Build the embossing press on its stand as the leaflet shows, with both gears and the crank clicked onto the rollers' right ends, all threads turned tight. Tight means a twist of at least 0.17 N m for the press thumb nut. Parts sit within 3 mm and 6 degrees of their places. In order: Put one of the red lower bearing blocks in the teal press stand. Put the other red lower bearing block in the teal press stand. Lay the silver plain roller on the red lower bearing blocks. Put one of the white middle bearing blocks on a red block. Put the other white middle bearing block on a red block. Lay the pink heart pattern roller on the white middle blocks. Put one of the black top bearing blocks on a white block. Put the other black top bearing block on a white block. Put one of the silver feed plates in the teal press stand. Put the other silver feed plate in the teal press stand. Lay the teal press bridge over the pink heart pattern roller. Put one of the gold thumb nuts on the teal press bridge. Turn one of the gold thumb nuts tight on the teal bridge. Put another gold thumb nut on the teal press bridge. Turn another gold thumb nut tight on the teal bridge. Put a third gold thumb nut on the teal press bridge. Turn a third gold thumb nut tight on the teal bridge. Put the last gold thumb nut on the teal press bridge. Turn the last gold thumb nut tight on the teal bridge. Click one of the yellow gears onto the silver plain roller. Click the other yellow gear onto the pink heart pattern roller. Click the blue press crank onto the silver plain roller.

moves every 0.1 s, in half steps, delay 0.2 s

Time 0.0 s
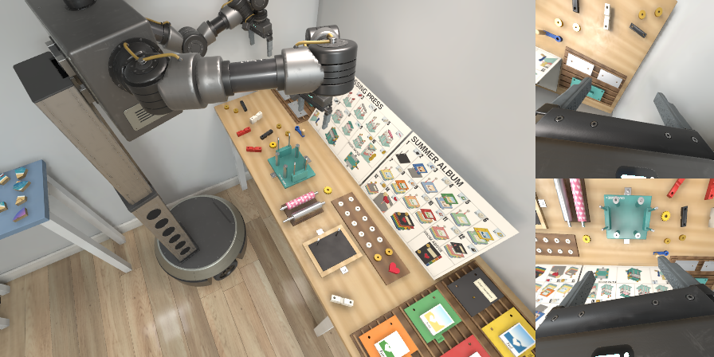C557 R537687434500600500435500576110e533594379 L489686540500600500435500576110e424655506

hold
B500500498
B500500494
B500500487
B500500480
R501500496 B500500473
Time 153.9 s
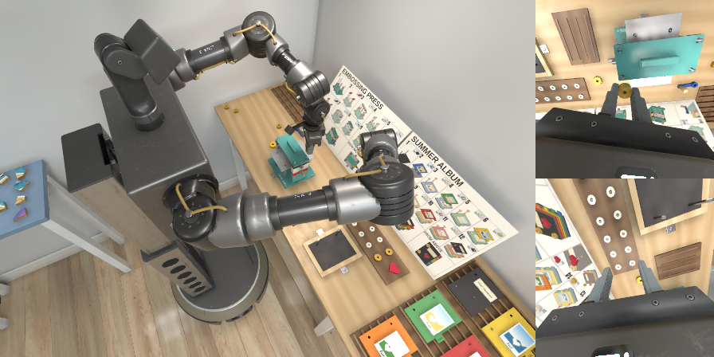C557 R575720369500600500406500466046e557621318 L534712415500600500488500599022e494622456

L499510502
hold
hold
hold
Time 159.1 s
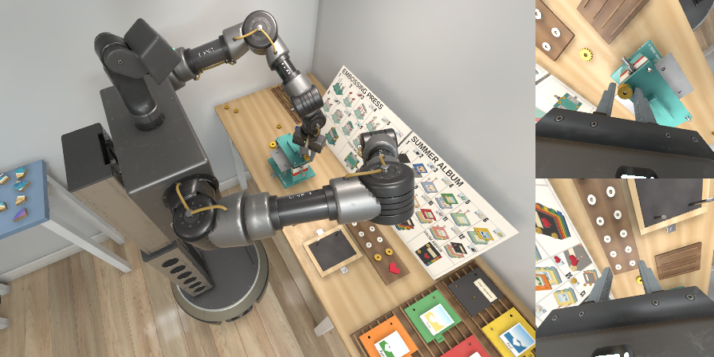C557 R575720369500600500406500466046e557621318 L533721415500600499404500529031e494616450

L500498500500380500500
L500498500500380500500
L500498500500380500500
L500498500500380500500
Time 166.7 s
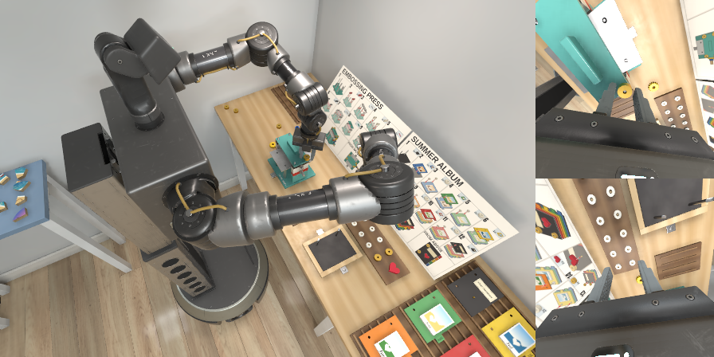C557 R575720369500600500406500466046e557621318 L533721415500600499600500503031e495628457

L498500499502374501500e500500500
L500498500499376502500e500500500
L500498500499376502500e500500500
L500500500500376500500e500498500
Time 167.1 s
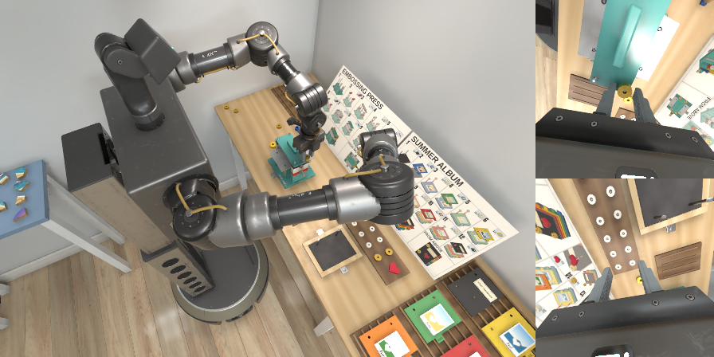C557 R575720369500600500406500466046e557621318 L533721415500600499569500572031e495628457

L498500499500384500483
L500500500500426500500
L499502502499478502500
L498500499500544500500e500484493
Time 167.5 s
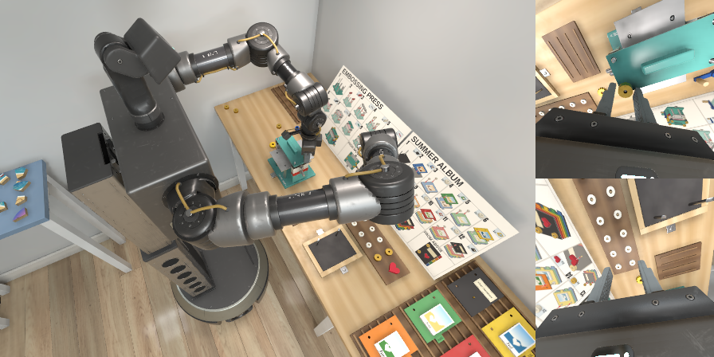C557 R575720369500600500406500466046e557621318 L533721415501600500501500600024e495630457

L500500500500594500500
L500500500500620500500
L500500500500624500500e499468487
L500500500501622498500
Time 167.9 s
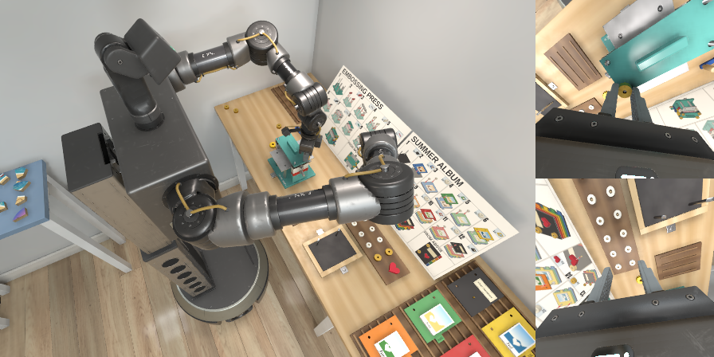C557 R575720369500600500406500466046e557621318 L533721415500600499551501586022e495626456

L500500500501622498500
L500500500501624498500e498468482
L500500500501624498500
L500500500501626498500
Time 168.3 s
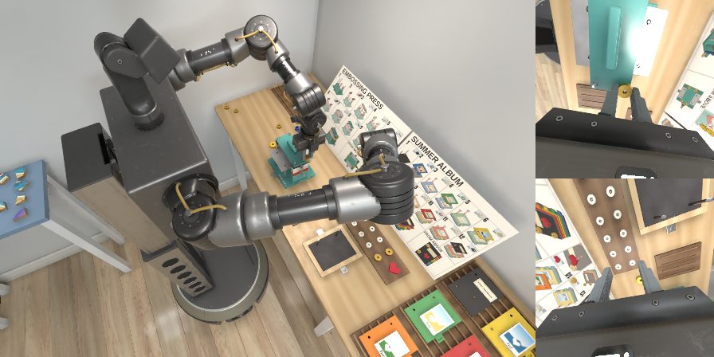C557 R575720369500600500406500466046e557621318 L533721415500600499598500517022e494620453

L500500500498624499500e499490494
L500500500498624499500e500500500
L500500500498624499500e500504503
L500500500500624497500e500498500
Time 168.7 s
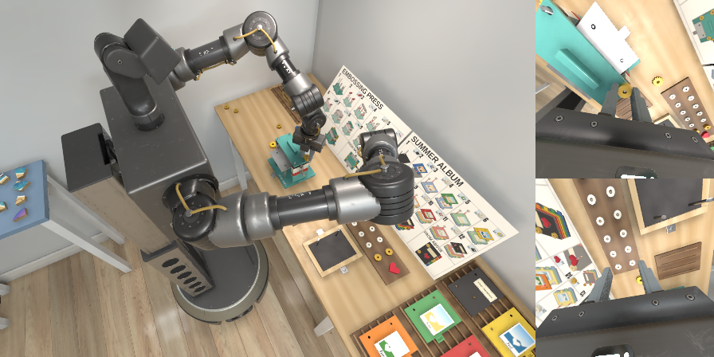C557 R575720369500600500406500466046e557621318 L533721415500600499576500434022e494617450

L500500500500624497500e500500500
L500500500500624497500e500504503
L500500500500624500500e500504503
L500500500500624500500e500500500
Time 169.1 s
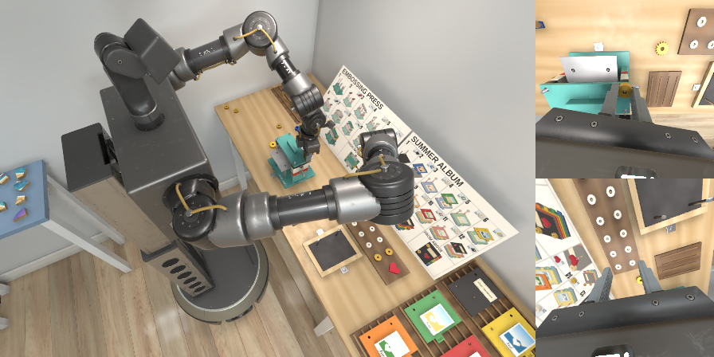C557 R575720369500600500406500466046e557621318 L533721415500600500499500400022e494617450

L500500500498626499500e500504503
L500500500498626499500
L500500500498624499500e500498500
L500500500501622498500e500504503
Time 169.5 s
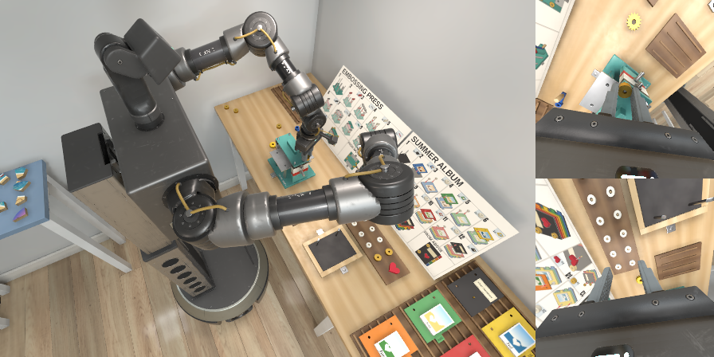C557 R575720369500600500406500466046e557621318 L533721415500600499422499438022e494616450

L500500500501622498500e500504503
L500500500498624499500e500500500
L500500500498624499500
L500500500498624499500
